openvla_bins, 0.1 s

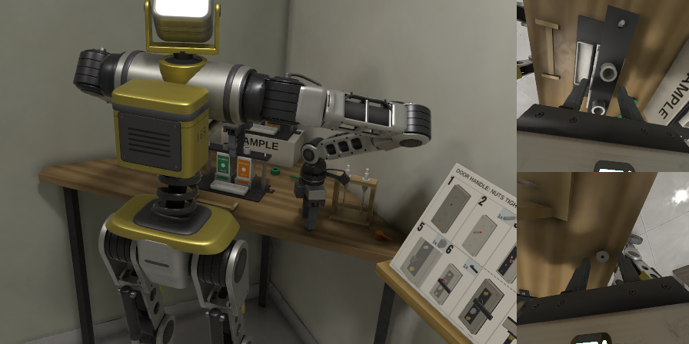R 139 131 1558, -5 89 45, 17 46 -87, 48. L -67 -71 1735, -4 89 45, 35 -41 85, 54. Base. Camera 848, 5 -89 -45

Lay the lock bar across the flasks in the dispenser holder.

128 133 130 128 128 128 111 128 128 128 128 128 128 126 128 128 128
